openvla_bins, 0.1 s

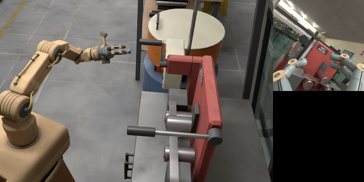R -32 -163 1256, 94 -7 -33, -33 1 -94, 43, tips 0 -30 108, 10 28 109, -10 28 109. Camera 1891, 3 -74 -67

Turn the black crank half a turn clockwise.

133 121 133 136 124 116 104 128 128 128 128 128 128 128 128 128
